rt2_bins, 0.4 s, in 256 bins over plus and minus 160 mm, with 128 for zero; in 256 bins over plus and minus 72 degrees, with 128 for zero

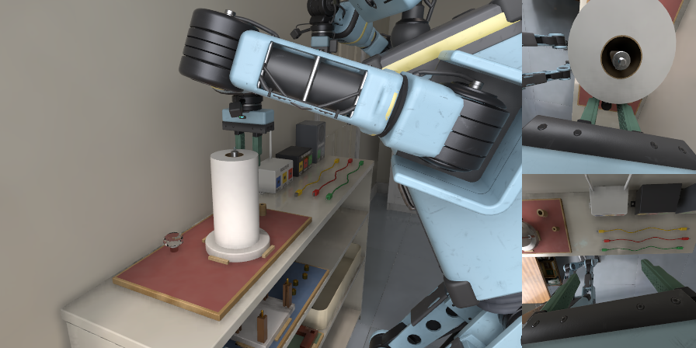R 324 -380 365, 0 0 -100, 0 -100 0, 110. L 438 -16 203, 0 -1 -100, 98 -21 0, 30. Base. Camera 168 808 446, 27 -91 -30, -96 -28 -1

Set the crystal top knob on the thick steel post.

0 128 128 128 128 128 128 0 128 128 147 128 128 128 123 128 128 128
